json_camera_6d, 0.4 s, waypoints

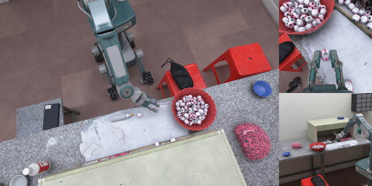R 84 76 741, 73 47 49, -40 88 -25, 19. Camera 813, -5 -29 -95
{"arm": {"position": [0.084, 0.076, 0.741], "rotation": [0.555, 0.011, -0.831, -0.396, 0.883, -0.253], "gripper": 0.019}}

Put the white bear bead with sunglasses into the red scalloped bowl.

{"arm": {"position": [0.167, 0.064, 0.711], "rotation": [0.482, 0.101, -0.871, -0.562, 0.798, -0.218], "gripper": 0.011}}
